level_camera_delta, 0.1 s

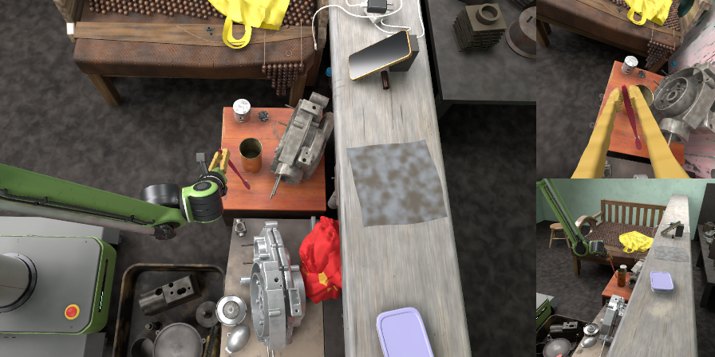R -124 1082 463, 6 66 75, 87 -40 29, 9. Camera 1648, 1 94 34, 100 -1 0

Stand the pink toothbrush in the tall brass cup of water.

R511482512511513507492
